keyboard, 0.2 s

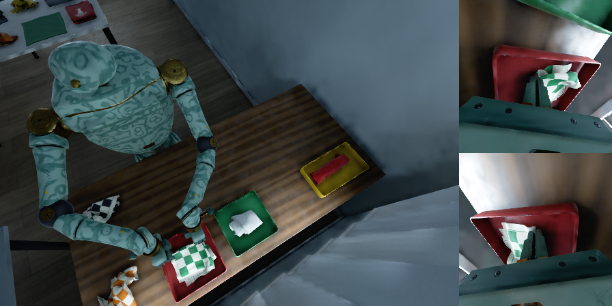R -248 968 -31, 31 91 -26, -46 39 80, 3. L -136 965 33, 6 91 -41, 47 -39 -79, 3. Base. Camera 1005, 0 91 42, 100 0 0

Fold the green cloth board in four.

R> a4 r1 w6 i2 j1 x3 L> a4 w5 i2 j1 x3
